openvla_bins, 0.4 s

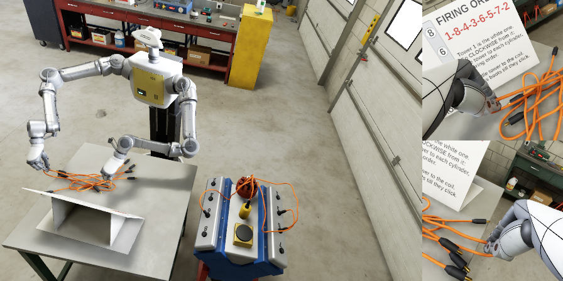R -885 156 1329, 10 76 64, -13 65 -75, 0, tips 17 42 135, 18 54 135, 7 48 67, -11 47 60. L -556 199 1313, -37 67 64, 30 -57 76, 0, tips 18 -46 134, 18 -55 135, 7 -49 68, -11 -47 60. Base. Camera 1200, 14 -73 -66

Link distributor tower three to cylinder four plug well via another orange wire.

128 128 128 128 128 128 0 128 128 128 128 128 128 128 128 128 128 128 128 135 154 122 128 128 128 1 128 128 128 128 128 128 128 128 128 128 128 128 128 128 128
